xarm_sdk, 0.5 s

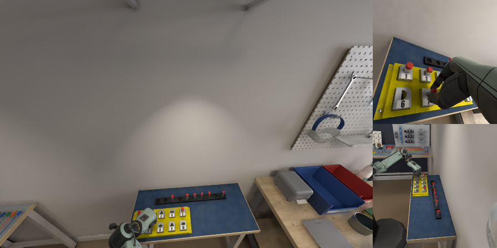R 445 189 47, 0 -1 -100, 86 -51 1, 0, tips 19 42 148, 22 68 150, 8 54 76, -14 52 67. Base. Head -5 31. Camera 120 -7 921, 85 -7 -52, -8 -100 0
arm.set_servo_cartesian([445.3, 188.8, 46.8, 179.6, 0.4, 59.1])
arm.set_gripper_position(0)
arm.move_thumb(19.5, 41.9, 148.3)
arm.move_index(22.0, 67.7, 149.9)
arm.move_middle(8.1, 54.1, 75.9)
arm.move_ring(-13.6, 51.9, 67.2)
base.move(0.0, 0.0, 0.0)
head.move(-4.5, 31.4)

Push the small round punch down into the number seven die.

arm.set_servo_cartesian([444.8, 188.8, 39.3, 179.6, 0.4, 59.1])
arm.set_gripper_position(2)
arm.move_thumb(20.3, 50.7, 145.7)
arm.move_index(23.5, 58.1, 146.5)
arm.move_middle(8.1, 54.1, 75.7)
arm.move_ring(-13.6, 51.0, 67.5)
